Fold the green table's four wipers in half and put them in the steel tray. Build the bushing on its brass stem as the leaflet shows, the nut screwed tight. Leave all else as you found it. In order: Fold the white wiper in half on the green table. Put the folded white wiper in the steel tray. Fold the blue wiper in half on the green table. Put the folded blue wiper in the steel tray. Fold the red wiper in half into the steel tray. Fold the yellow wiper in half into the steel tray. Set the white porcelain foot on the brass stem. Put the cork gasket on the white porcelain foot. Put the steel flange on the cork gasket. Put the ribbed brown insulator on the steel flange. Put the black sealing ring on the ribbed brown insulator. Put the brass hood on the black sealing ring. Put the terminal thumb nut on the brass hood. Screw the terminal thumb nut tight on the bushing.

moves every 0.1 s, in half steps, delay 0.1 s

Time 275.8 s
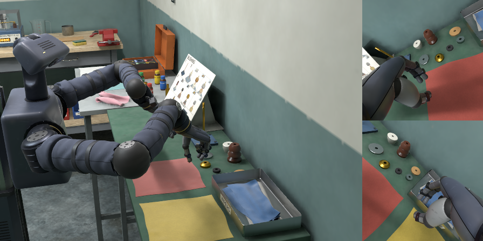C522 R510669601497600502588502548025t515527625i524567625m506567625r490540566l479539560e468624510 L484669648500600496412498452025t515473624i524433625m507433625r490460566l478461559e438625715

R491506501500502500500t500496500i500504500m500504500 L495506503500502500500t500505501i500495501m500495500 B500500500
R483514504500504500500t500487500i500512500m500512500 L492514506500504500500t500513501i500487501m500486500
R474522509498508501500t500483500i500517500m500517500 L488522511498508501500t500517500i500484500m500483500
R467528512498510501500 L486528515500510503500
R460534513500512503500i500507500 L483534517500512503500
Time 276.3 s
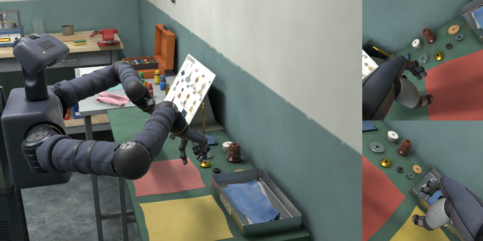C522 R507671602497600502589502545046t515517625i524578625m506577626r490540566l479539560e469624510 L483671649500600496411498455047t515484625i524422626m507421626r490460566l478461559e436626718

R459538515500512503500 L480536517498512501500i500498500
R458538513500512503500 L478538518498512501500
R456538514500514503500 L480540520500512503500
R456540514498514504500 L480540520498514504500
R456538514497512502500e517508530 L480538517498512504500
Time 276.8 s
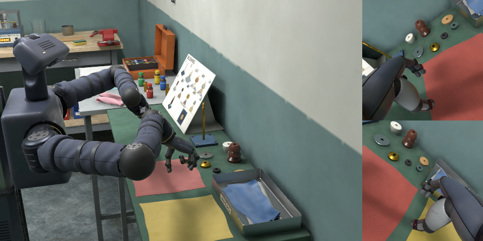C522 R496681606495600502594504534060t515510625i524584625m506584625r490540566l479539560e471627514 L477681654497600496406496465060t515491624i524416625m507416625r490460566l478461559e430633725

R460534513498512501500e515508528 L482534516500512503500
R464530511500510503500e513510525 L483530514498510501500
R471524508500508503500e510508525 L488524511498508501500
R480518507498506501500 L491518509500506500500
R490510503
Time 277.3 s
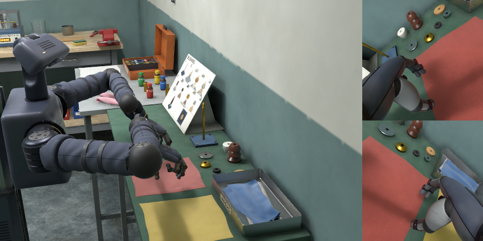C522 R486690609493600502597507525060t515510625i524584625m506584625r490540566l479539560e475630521 L473690658494600495403493475060t515491624i524416625m507416625r490460566l478461559e423638731

L498502501
hold
hold
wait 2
R501500502
R501500502
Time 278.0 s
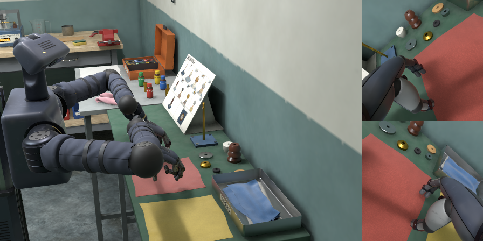C522 R484691609493600501597507523060t515510625i524584625m506584625r490540566l479539560e476631523 L472691659495600495403494477060t515491624i524416625m507416625r490460566l478461559e422638731

hold
hold
R500504500 L500504500
R500508500 L500508500
R500512497 L502514499
R500516497 L500516497
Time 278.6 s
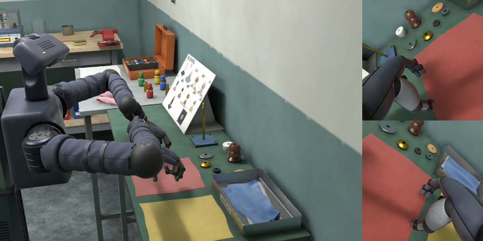C522 R484692609492600501597507523060t515510625i524584625m506584625r490540566l479539560e476631523 L472692659495600495403494477060t515491624i524416625m507416625r490460566l478461559e422639731

R500520497 L500520497e503502498
R500522497 L500522497
R500520497 L500520497500500503500
R500518497 L500518497
R500514497 L502514499500500500500
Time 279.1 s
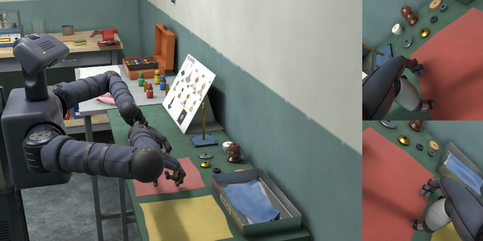C522 R485697609492600501597507523060t515510625i524584625m506584625r490540566l479539560e476634523 L473697658494600495403493477060t515491624i524416625m507416625r490460566l478461559e423641731

R502510499 L502510499
R500504500
hold
hold
L498500501
R500502500 L498504501
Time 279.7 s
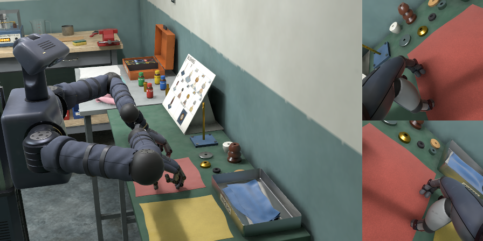C522 R485699608492600501597507523060t515510625i524584625m506584625r490540566l479539560e476636522 L473699658494600495403493477060t515491624i524416625m507416625r490460566l478461559e423642730

L500506500
R500502500 L499506498
R500502500 L499506498
R500504500
hold
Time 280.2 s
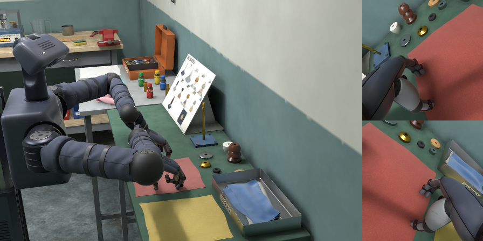C522 R485700608493600501597507523060t515510625i524584625m506584625r490540566l479539560e476636522 L473700658495600495403494476060t515491624i524416625m506416625r490460566l478461559e423642730

hold
R500502500501500502500 L497506500
R500504500 Lm500499501
hold
L500506500
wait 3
R497504500 L497506500
R494504499 L494506499
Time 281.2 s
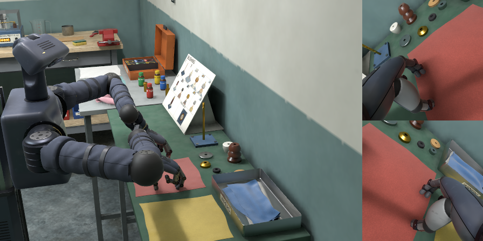C522 R485700608493600502597507523060t515510625i524584625m506584625r490540566l479539560e476636522 L473700658495600495403494476060t515491624i524416625m506416625r490460566l478461559e423642730

R492504499 L492506499m500499501
R489502498 L488506497
R485504496 L485506496
R484504494 L482506496
R482504496m500495500 L479506495m500505500
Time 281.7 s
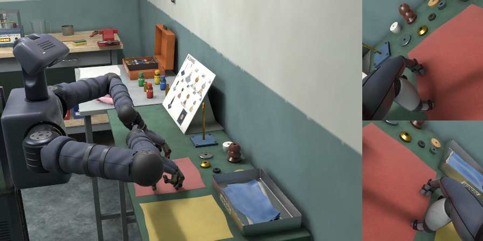C522 R483700608493600502597506523062t515510625i524584625m506588625r490540566l479539560e476636522 L471700658495600495403494476063t515491624i524416625m506411626r490460566l478461559e423643731

R482504496 L479506495m500508500
R480504497m500493500 L479506495m500510500
R479504495m500493500 L479506495m500511500
R482504496m500493500 L479506495m500511500
R484504494m500493500 L479506495m500511500
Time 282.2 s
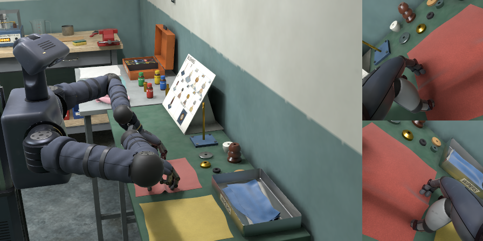C522 R479700607493600502597506524062t515509625i524584625m507587625r490540566l479539560e476637522 L467700657495600495403494476063t515491624i524416625m506411626r490460566l478461559e422643731

R485504496 L483504497
R488504497 L486506498m499508499
hold
Rm499495500
L494504499m500503500
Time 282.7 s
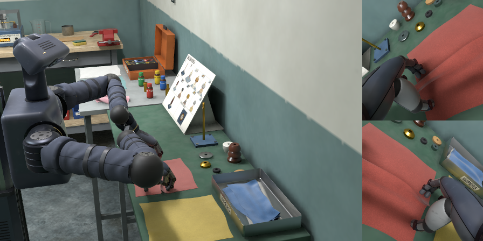C522 R476700606493600502597506524060t515509625i524584625m507584625r490540566l479539560e476637522 L464700656495600495403494476059t515491624i524416625m506419625r490460566l478461559e422644731

Lm500502500
hold
Lm500501500
R496504498500500500500 Lm500501500
R496502498500500497500 L497504500500500497500m500500501
R496502498501500494500 L494504499501500494500
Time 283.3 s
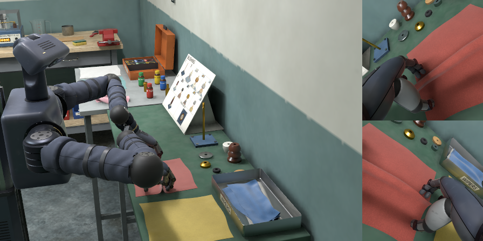C522 R476700606494600502597506524060t515509625i524584625m506583625r490540566l479539560e476637522 L464700656495600495403494476059t515491624i524416625m506418625r490460566l478461559e422644731

R497502500501500494500 L494502499501500494500m500499500
R498500501502502496500m500500499 L497502500502500496500m500499500
R500500500 Lm500499500
Rm500503500
Rm500504501
Lm500498500
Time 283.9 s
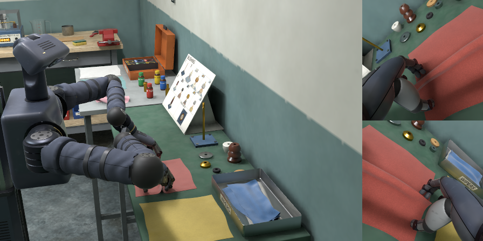C522 R476700606498600504597502523059t515509625i524584625m506581625r490540566l479539560e476638522 L464700656499600496403498476060t515491624i524416625m506417625r490460566l478461559e422644731

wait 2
Rt500504500i500495500m500495500 Lt500495500i500505500m500505500
R503500500499500498500
Rt500504500i500495500m500495500 L503500500t500495500i500505500
Rt500504500i500495500m500494500 Lt500496500i500505500m500505500
R501500502t500504500i500495500m500494500 Lt500496500i500505500m500505500
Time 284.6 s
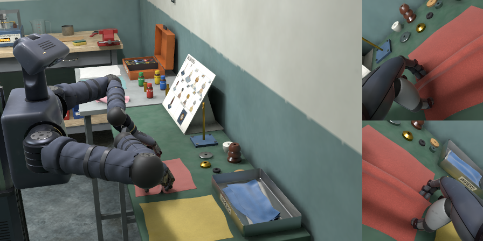C522 R476700606498600503597501523052t515513625i524580625m506580626r490540566l479539560e476638522 L464700656499600496403498476051t515487624i524420625m506420625r490460566l478461559e422644731

R503500500t500504500i500495500m500494500 L500500500t500496500i500505500m500505500
R503502500t500504500i500495500m500494500 Lt500496500i500505500m500505500
R503502500t500505500i500495500m500494500 Lt500496500i500505500m500505500
Rt500505500i500495500m500494500 L501500502t500496500i500505500m500505500
R500500500t500505500i500495500m500494499 Lt500496500i500505500m500505500
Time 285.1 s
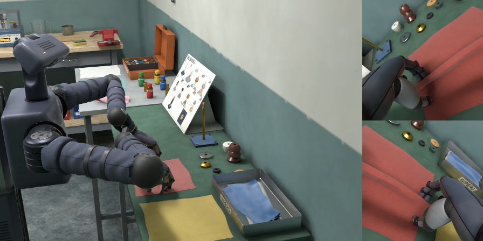C522 R477700607498600503597501523039t515518625i524572625m506572626r490540566l479539560e476638522 L464700656499600496403498476039t515481624i524428625m506427625r490460566l478461559e422644731

R503500500t500505500i500495500m500493499 Lt500496500i500505500m500505500
Rt500505500i500495500m500494500 L502500499t500496500i500505500m500505500
R503500500t500505500i500495500m500495500 Lt500496500i500505500m500505500
Rt500506500i500495500m500495500 Lt500496500i500505500m500505500
R503500500t500506500i500495500m500494500 L500500500t500495500i500505500m500505500
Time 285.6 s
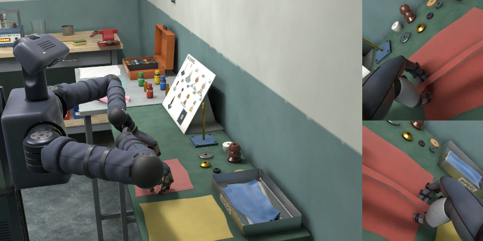C522 R477700607498600503597501523024t515526625i524565625m506564626r490540566l479539560e476638522 L465700656499600496403498476026t515475624i524436625m506434626r490460566l478461559e422644731

Rt500506500i500495500m500494500 L501500502t500495500i500505500m500506500
Rt500506500i500495500m500494500 Lt500495500i500505500m500506500
R501502502t500506500i500495500m500494500 Lt500495500i500506500m500506500
R503502500t500506500i500494500m500494500 L500500500t500495500i500506500m500506499
Rt500508499i500494500m500493499 Lt500495500i500506500m500506499
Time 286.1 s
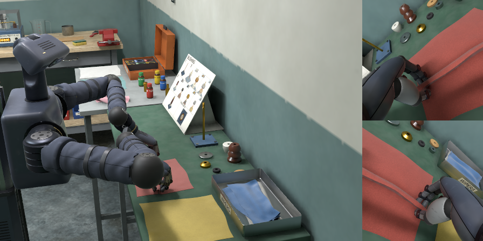C522 R478700607498600503597501523009t515533625i524557626m506556626r490540566l479539560e476638522 L465700656499600496403498477011t515469624i524443626m506441626r490460566l478461559e422644731

R500502500t500504499i500494500m500499499 L503502500t500495500i500506500m500506500
Ri500493499 Lt499494500i500507499m500505500
Rt500508498i499496499m500496498 L500500500t499493499m500506499
Rt502524492i497491496m499488495r500500499l500501498 Lt500497499m500507499
Rt504539482i495485492m499481490r500500497l500500497 Lt500486496i497507498m499506497
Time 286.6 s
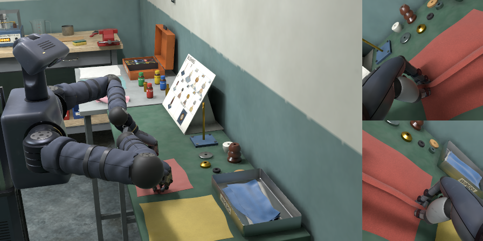C522 R478700607498600503597501523007t515532626i525551626m506556626r490540566l479539560e476638522 L465700656499600496403498477004t515467626i525449626m507447627r490460566l478461559e422644731

Rt506549472i494480488m498476485l501500497 Lt502470488i494514494m498514492r500499498l501500498
Rt506546473i495479488r500500497l501500497 Lt505456477i492521490m497519487r500500497
Rt506542475r500500497 Lt506454473i493523488m498520486l501499497
Ri495477488l500500498 Lr500500497
Rm498479486r500500497l500500498 Lr500500497l501500498
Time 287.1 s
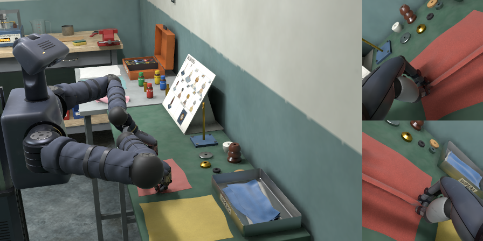C522 R478700607498600503597501523000t517539624i524552626m506552626r490540562l479539556e476638522 L465700656499600496403498476000t516464625i523451625m506450625r490460564l479461557e422644731

Rl500500498 Lr500500497l500500498
Rr500500497l500501498 Lr500500497l500500498
Rl500501498 Ll500500498
R500496500r500501498 L501496502r500499497l500499498
R500488500l500501499 L501488502l500499498
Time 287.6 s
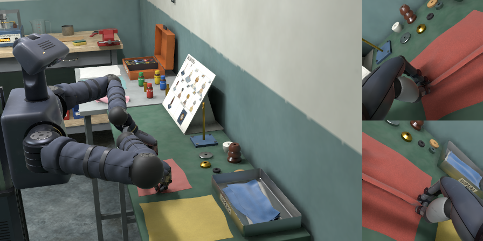C522 R478700607498600503597501523000t517539624i524552626m506552626r491540558l479540553e476638522 L465700656499600496403498477000t516464625i524450625m506450625r490460559l479460554e422644731

R500476500l500501499 L500478500
R500468500r499501499 L500470500r499499498l500499499
R500462500l500501499e499472496 L498464501l500499499
R502462499r499501499e498470497 L498460501
R502460499r500502499 L500460500r500498499
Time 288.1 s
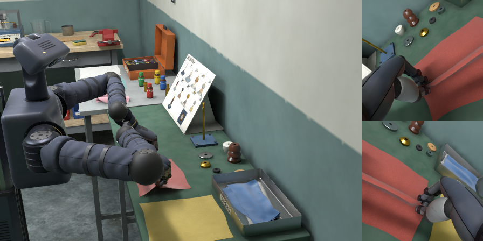C522 R478694607498600503597501523000t517540624i524552626m506552626r490541557l478541551e476634522 L465694656499600496403498476000t516464625i524450626m506450625r490459556l478458551e422641731

R500460500 L500460500
R500458500 L500458500
R500460500 L498458501e497472502
R500460500 L498460501e497468500
R500458500 L500460500e499474498
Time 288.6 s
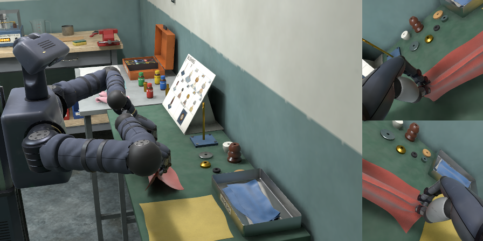C522 R478683607498600503597501523000t517540624i524552626m506552626r490543556l478542551e475628521 L465683656499600496403498476000t516464625i524450626m506450625r490457556l478458551e422634731

R500458500 L500460500
R500460500 L500460500
R499460498 L500460500
R500458497e491470494 L500458500
R502460499 L500460500
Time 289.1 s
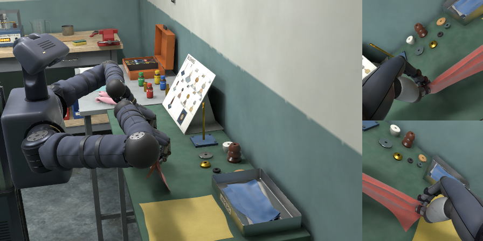C522 R478672607498600503597501523000t517540624i524552626m506552626r490543556l478542551e474622520 L465672656499600496403498476000t516464625i524450626m506450625r490457556l478458551e422628731

R500460500 L500460500
R500462500 L500464500
R500466500 L500468500
R500474500 L500474500
R500482500 L500482500
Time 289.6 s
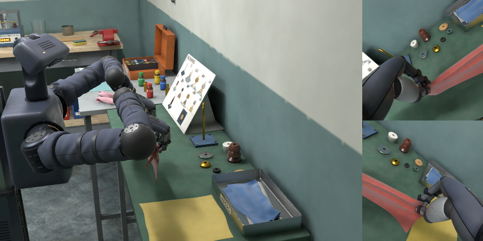C522 R478661607498600503597501523000t517540624i524552626m506552626r490543556l478542551e472616520 L465662656499600496403498476000t516464625i524450626m506450625r490457556l478458551e422623730

L501492502
L501496502
R500500500
L498500501
B501500499
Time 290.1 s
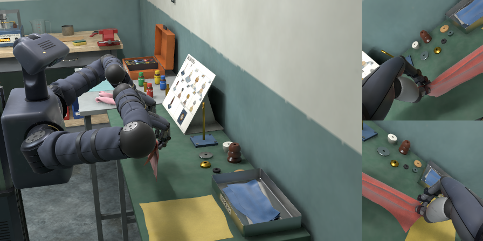C522 R478659607498600503597501523000t517540624i524552626m506552626r490543556l478542551e471615520 L465659656499600496403498476000t516464625i524450626m506450625r490457556l478458551e421622730

B508500490
B520500473
R505502497 L506502498 B533499456
B543498443
L509504496 B547497439
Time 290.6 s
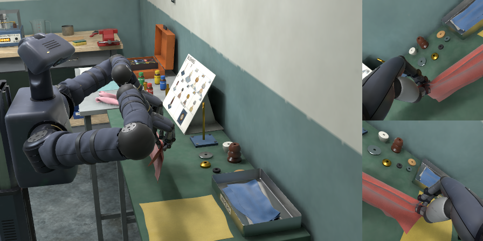C522 R485658601499600503599501516000t517540624i524552626m506552626r490543556l478542551e473615515 L475659651499600496401499483000t516464625i524450626m506450625r490457556l478458551e438622728

B544498442
R496498498 B536498453
B525499468
L492496503 B511500486
R495498503 L493496505
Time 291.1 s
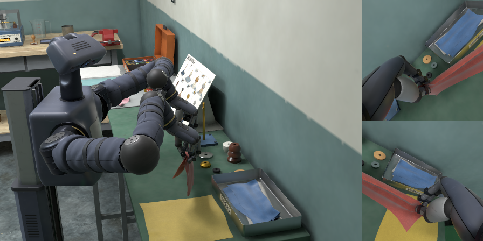C522 R504659581499600504600501497000t517540624i524552626m506552626r490543556l478542551e474615499 L504660632498600497400498503000t517464625i524450626m506450625r490457556l478458551e481622715

hold
hold
hold
hold
hold
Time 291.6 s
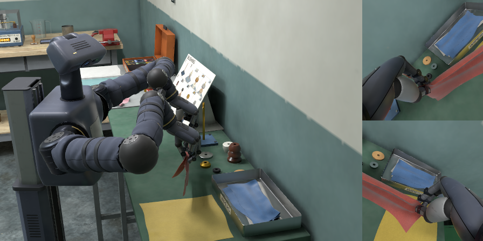C522 R504659581499600503600501497000t517540624i524552626m506552626r490543556l478542551e474615499 L504659632498600497400498503000t517464625i524450626m506450625r490457556l478458551e481622715

hold
hold
hold
hold
hold
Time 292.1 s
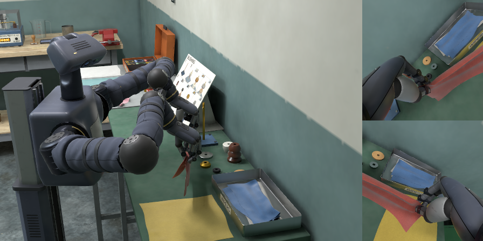C522 R504659581499600503600501497000t517540624i524552626m506552626r490543556l478542551e474615499 L504659632498600497400498503000t517464625i524450626m506450625r490457556l478458551e481622715

hold
hold
hold
hold
hold
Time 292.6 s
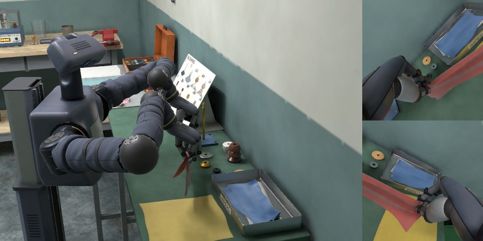C522 R504659581499600503600501497000t517540624i524552626m506552626r490543556l478542551e474615499 L504659632498600497400498503000t517464625i524450626m506450625r490457556l478458551e481622715

hold
hold
hold
hold
hold
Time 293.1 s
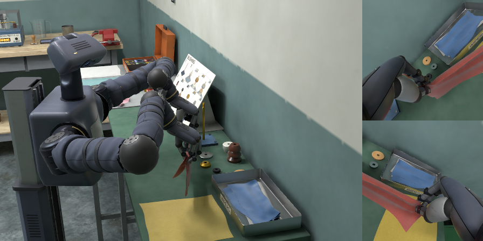C522 R504659581499600503600501497000t517540624i524552626m506552626r490543556l478542551e474615499 L504659632498600497400498503000t517464625i524450626m506450625r490457556l478458551e481622715

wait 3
R507498495500498500500 L504498495500498500500
R515494490500496500500 L510494490500496500500
R522490482500494500500 L517490483500494500500
R527488476500494500500 L520488476499494498500
R535488473500492500500 L523488474500492497500
R538488470500490500500 L526490471502492499500
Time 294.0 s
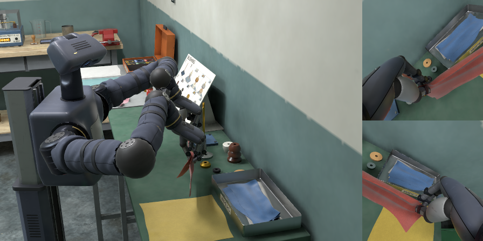C522 R508657578499600503600501501000t517540624i524552626m506552626r490543556l478542551e472616496 L507657629498600496400498499000t517464625i524450626m506450625r490457556l478458551e484621710

R540490469500490500500 L528490470500492500500
R540492469502492499500 L528492470500492500500
R541492471502494499500 L526492471500492500500
R541492471499494498500 L525492470499492498500
R541492471499492498500 L525492470499492498500
